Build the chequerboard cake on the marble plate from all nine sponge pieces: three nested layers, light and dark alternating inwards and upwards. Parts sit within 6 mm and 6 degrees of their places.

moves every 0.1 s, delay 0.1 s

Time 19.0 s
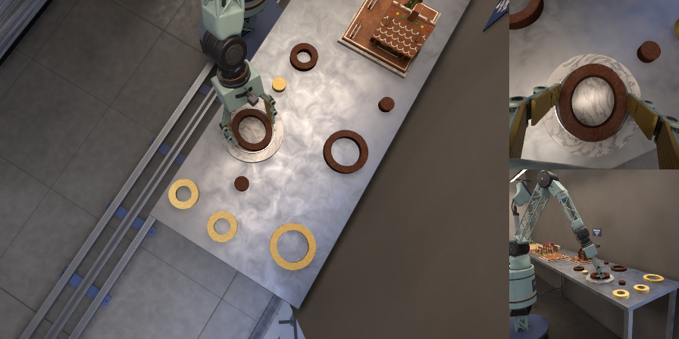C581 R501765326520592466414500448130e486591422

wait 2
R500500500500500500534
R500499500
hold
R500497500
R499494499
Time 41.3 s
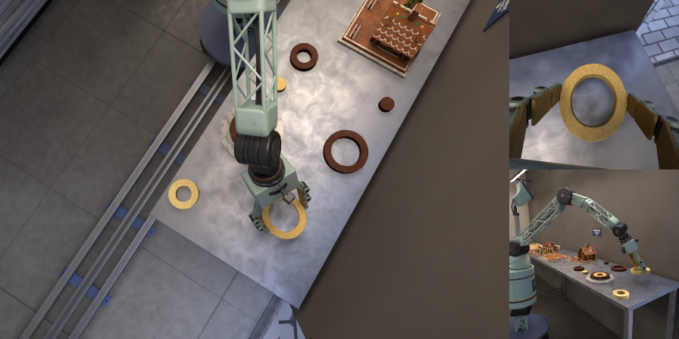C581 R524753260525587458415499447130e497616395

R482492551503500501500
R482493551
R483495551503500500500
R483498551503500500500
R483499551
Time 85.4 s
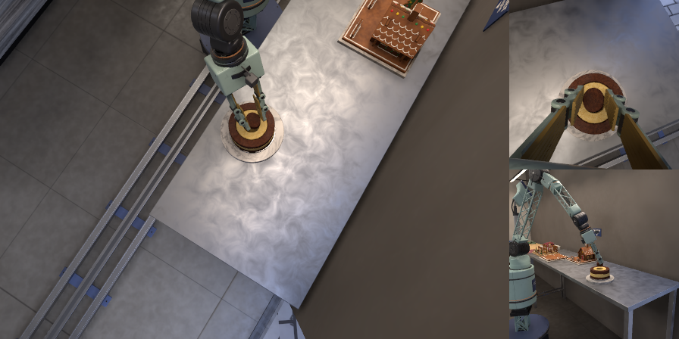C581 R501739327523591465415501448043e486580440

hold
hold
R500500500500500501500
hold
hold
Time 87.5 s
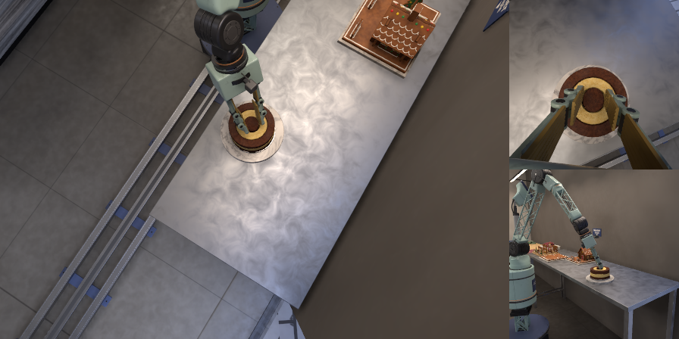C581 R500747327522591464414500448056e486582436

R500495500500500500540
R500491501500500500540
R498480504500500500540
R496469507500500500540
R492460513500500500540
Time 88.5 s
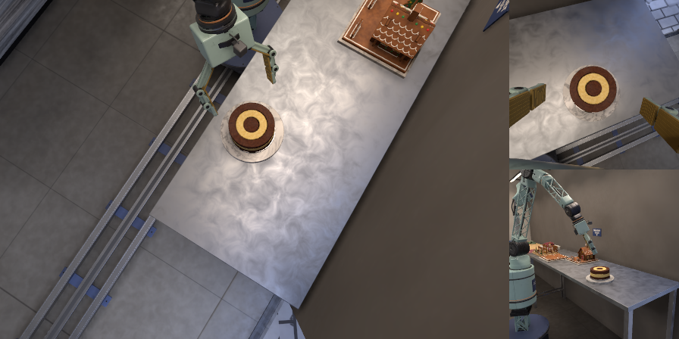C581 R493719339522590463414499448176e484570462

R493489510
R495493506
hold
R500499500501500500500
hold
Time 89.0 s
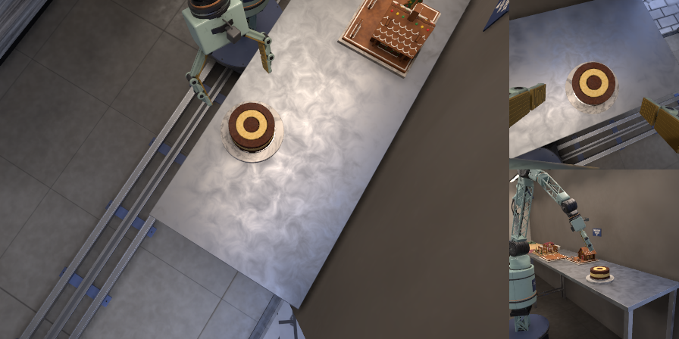C581 R491716342522591464414500448176e484569467

hold
hold
hold
hold
hold
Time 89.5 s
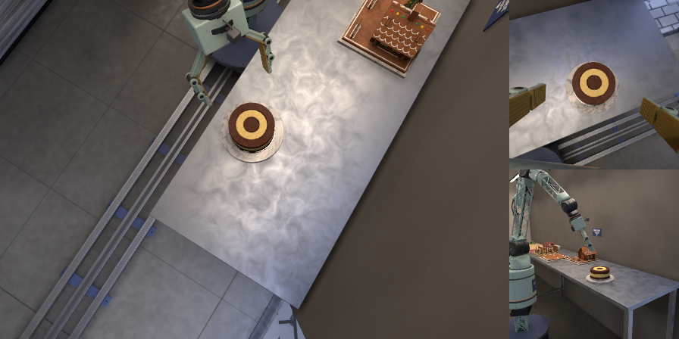C581 R491716342522591464414500448176e484569466

hold
hold
hold
hold
hold
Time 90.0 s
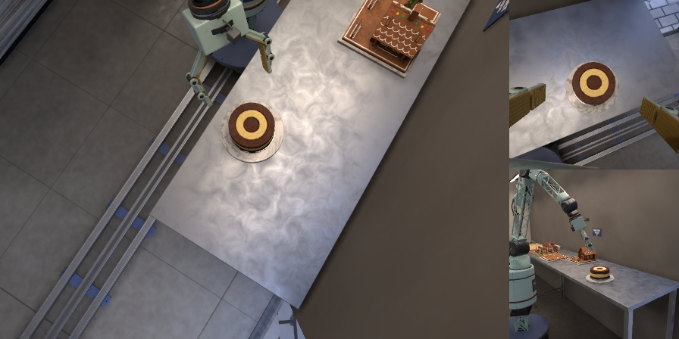C581 R491716342522591464414500448176e484569466

done
